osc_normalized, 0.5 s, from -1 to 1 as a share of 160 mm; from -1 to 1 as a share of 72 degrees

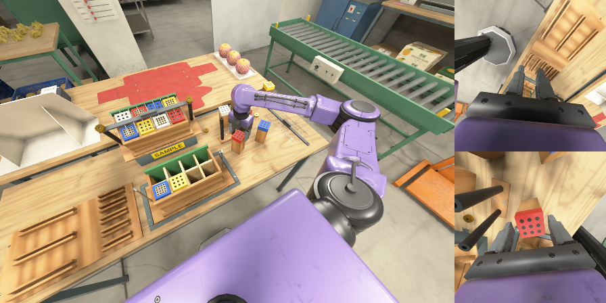R 476 -317 116, 0 0 -100, -91 -42 0, 70. L 310 383 323, 0 0 -100, 94 35 0, 26. Base. Head -31 57. Camera 111 -36 663, 47 -28 -83, -51 -86 0

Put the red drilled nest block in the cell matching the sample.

[0.000, 0.006, 0.161, 0.000, 0.000, 0.000, 0.01, 0.000, 0.000, 0.000, 0.000, 0.000, 0.000, 0.45, 0.000, 0.000, 0.000, 0.000, 0.000]
